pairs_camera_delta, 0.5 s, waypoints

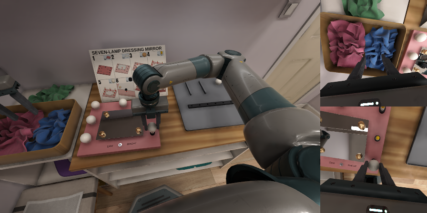R -37 90 556, 0 65 76, 99 -10 9, 42. L -570 33 519, 0 65 76, 90 -33 29, 60. Base. Head -19 49. Camera 571, 0 -65 -76

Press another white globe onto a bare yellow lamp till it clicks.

R: position x=+0 y=+20 z=+22 rotation rx=+0.0 ry=-0.1 rz=+0.0 grip=-10 | L: position x=+0 y=+0 z=+0
